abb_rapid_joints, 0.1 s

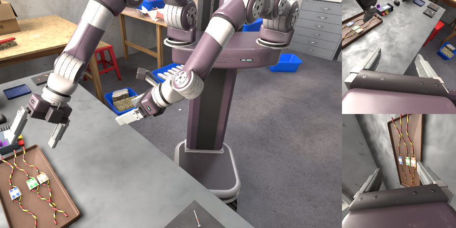R joints 38 36 49 49 -45 7 -41, 539 -584 126, 46 -46 -76, -55 52 -65, 94. L joints -42 68 5 60 78 49 59, 409 -346 141, -21 -80 -56, -96 26 -1, 94. Torso joints 733. Camera 967 -195 542, -81 -3 -59, -4 100 1
T_ROB_R: MoveAbsJ [37.8,36.4,49.0,49.0,-45.0,6.8,-40.9], vmax, fine, tool0;
T_ROB_R: g_MoveTo 93.8;
T_ROB_L: MoveAbsJ [-41.9,68.1,5.4,59.7,78.3,48.9,59.0], vmax, fine, tool0;
T_ROB_L: g_MoveTo 94.0;
Set_torso [732.9];

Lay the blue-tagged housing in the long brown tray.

Stop;
